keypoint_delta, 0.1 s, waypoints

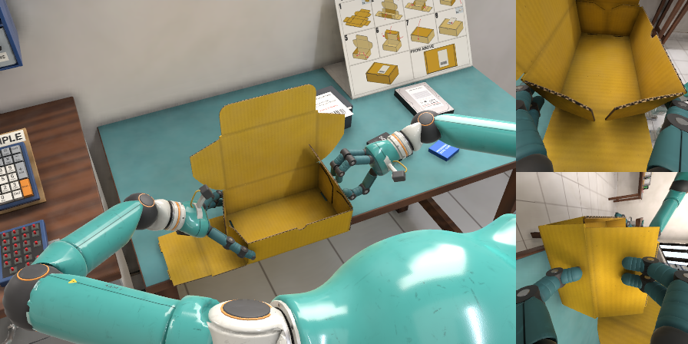R 143 857 855, -85 41 -35, -38 -91 -15, 49, tips 0 -34 130, 12 32 131, -12 32 130. L -81 904 790, 77 56 31, 39 -1 -92, 126, tips 0 92 135, 12 -91 137, -12 -87 139. Base. Camera 952, -3 69 73, 100 4 0

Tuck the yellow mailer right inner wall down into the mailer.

R484490493538540516510548504t500501500i500501500m500500500 L499500501t500498501i500503502m500501500 B501500500
